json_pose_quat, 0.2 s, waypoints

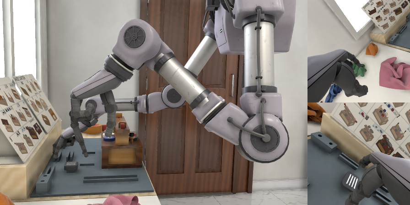R 623 -225 76, 1 -2 -100, 97 25 0, 96, tips 15 -12 123, 26 106 124, 5 106 125, -11 40 66, -27 37 59. L 380 300 294, 0 0 -100, -100 0 0, 38, tips 15 -10 124, 24 -82 125, 5 -44 74, -11 -40 66, -27 -38 59. Base. Camera 182 959 438, 9 -99 -12, -100 -10 2
{"right": {"position": [0.623, -0.225, 0.076], "rotation": [0.009, 0.613, 0.790, -0.005], "gripper": 0.096, "thumb": [0.015, -0.012, 0.123], "index": [0.026, 0.106, 0.124], "middle": [0.005, 0.106, 0.125], "ring": [-0.011, 0.040, 0.066], "little": [-0.027, 0.037, 0.059]}, "left": {"position": [0.380, 0.300, 0.294], "rotation": [0.002, -0.706, 0.708, -0.001], "gripper": 0.038, "thumb": [0.015, -0.010, 0.124], "index": [0.024, -0.082, 0.125], "middle": [0.005, -0.044, 0.074], "ring": [-0.011, -0.040, 0.066], "little": [-0.027, -0.038, 0.059]}, "base": [0.000, 0.000, 0.000]}

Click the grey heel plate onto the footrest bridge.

{"right": {"position": [0.623, -0.225, 0.072], "gripper": 0.089, "thumb": [0.015, -0.003, 0.124], "index": [0.025, 0.097, 0.125], "middle": [0.005, 0.100, 0.125], "ring": [-0.012, 0.041, 0.066], "little": [-0.027, 0.038, 0.059]}, "left": {"thumb": [0.014, -0.010, 0.124], "ring": [-0.012, -0.040, 0.065]}}
